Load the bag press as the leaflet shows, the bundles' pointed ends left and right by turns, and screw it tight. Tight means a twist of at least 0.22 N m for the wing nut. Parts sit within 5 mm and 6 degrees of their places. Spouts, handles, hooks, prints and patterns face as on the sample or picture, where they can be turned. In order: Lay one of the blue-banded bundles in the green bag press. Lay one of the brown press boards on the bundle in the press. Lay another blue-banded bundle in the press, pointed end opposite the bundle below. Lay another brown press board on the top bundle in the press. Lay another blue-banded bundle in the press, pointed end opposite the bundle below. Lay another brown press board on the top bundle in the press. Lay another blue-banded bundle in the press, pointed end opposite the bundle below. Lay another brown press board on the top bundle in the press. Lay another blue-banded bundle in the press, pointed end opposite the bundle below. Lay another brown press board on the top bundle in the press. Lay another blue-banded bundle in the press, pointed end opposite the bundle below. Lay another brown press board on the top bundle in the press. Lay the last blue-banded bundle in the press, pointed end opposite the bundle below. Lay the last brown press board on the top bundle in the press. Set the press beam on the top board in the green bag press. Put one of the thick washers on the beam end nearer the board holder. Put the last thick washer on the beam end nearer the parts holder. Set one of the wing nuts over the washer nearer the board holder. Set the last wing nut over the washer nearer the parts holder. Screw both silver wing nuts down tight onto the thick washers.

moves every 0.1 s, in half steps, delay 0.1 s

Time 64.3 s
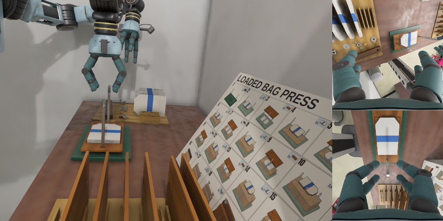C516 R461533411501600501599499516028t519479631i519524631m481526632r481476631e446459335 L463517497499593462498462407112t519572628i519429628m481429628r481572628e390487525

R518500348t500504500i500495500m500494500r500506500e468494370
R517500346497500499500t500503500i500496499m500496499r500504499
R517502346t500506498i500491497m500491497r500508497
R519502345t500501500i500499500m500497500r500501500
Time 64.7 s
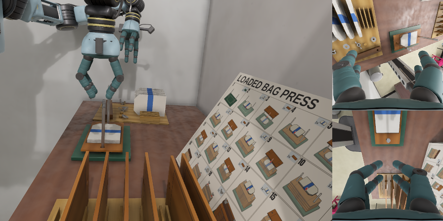C516 R465533387502600501599498516018t519483631i519517631m481518631r481483631e439458314 L463517497499593462498462407112t519572628i519429628m481429628r481572628e390487525

R518506343m500499500e434520382
R518510343500500500500t500498501e429526392
R517518346
R517526346
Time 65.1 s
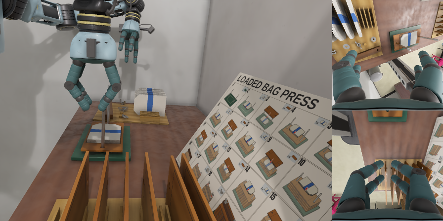C516 R468534363502600501599498516016t519484631i519516631m481516631r481484631e428462295 L463517497499593462498462407112t519572628i519429628m481429628r481572628e390487525

R517530346497500499500
R518532348
R516534350
R516534357497502499500
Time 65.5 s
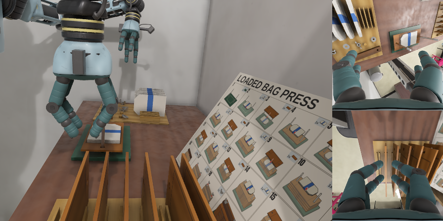C516 R471538339503600502599497516017t519484631i519516631m481516631r481484631e415470283 L463517497499593462498462407112t519572628i519429628m481429628r481572628e390487525

R513536379
R508534405
R504530440
R502522466
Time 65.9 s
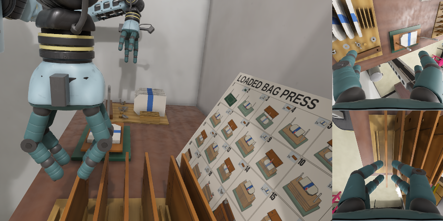C516 R473543320503600501599497516017t519484631i519516631m481516631r481484631e408476278 L463517497499593462498462407112t519572628i519429628m481429628r481572628e390487525

hold
hold
hold
hold
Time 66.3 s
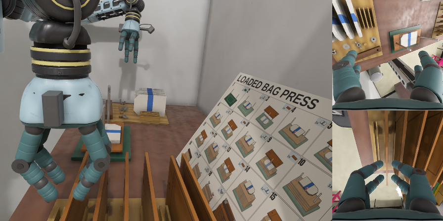C516 R474546318503600501599497516017t519484631i519516631m481516631r481484631e407476278 L463517497499593462498462407112t519572628i519429628m481429628r481572628e390487525

hold
hold
R499500503 L498500501
hold
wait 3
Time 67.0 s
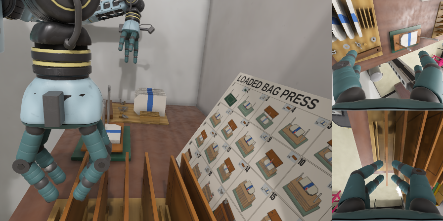C516 R474546318503600500599497516017t519484631i519516631m481516631r481484631e408476278 L463517497499593462498462407112t519572628i519429628m481429628r481572628e390487525

R497510499
R496522499501500497500
R495540497
R495552497
R496550499499500498500e506520500 L497500499
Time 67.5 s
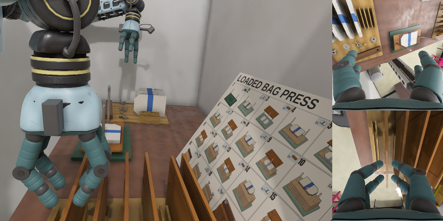C516 R474550318504600501599496516017t519484631i519516631m481516631r481484631e408477278 L463517497499593462498462407112t519572628i519429628m481429628r481572628e390487525

R497540499e507516502
R498524501e505508503
hold
hold
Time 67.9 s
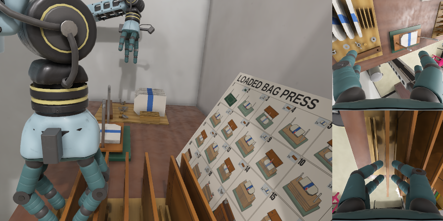C516 R474556318505600500599495516017t519484631i519516631m481516631r481484631e409479279 L463518497499593462498462407112t519572628i519429628m481429628r481572628e390487525

hold
hold
Rt500505500i500495500m500496500r500505500
R500498500
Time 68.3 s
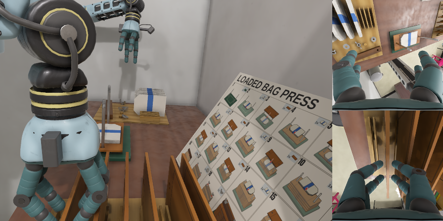C516 R474556318505600500599495516016t519484631i519516631m481516631r481484631e409479279 L463518497499593462498462407112t519572628i519429628m481429628r481572628e390488525

Rt500505500i500495500m500496500r500505500
Rt500505500i500494500m500496500r500505500
R500500500t500505500i500495500m500496500r500505500
Rt500505500i500495500m500496500r500505500
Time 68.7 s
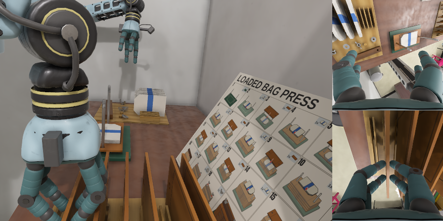C516 R474556318505600500599495516004t519490631i519510632m481511631r481490631e409479279 L463518497499593462498462407112t519572628i519429628m481429628r481572628e390488525

Rt500501500i500499500m500496501r500501500
R497498499t500507497i500489495m500491496r500510496
R497494499t500518489i500471482m500474484r500527483
R497482499t500528481i500459467m500461469r500540468
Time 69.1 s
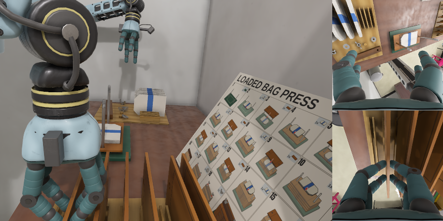C516 R474556318505600500599495516000t519492631i519509631m481509631r481492631e409479279 L463518497499593462498462407112t519572628i519429628m481429628r481572628e390488525

R497450499t500530479i500457463m500460465r500542464
R496418499
R494390500t500528480r500540465
R494374500502498499500
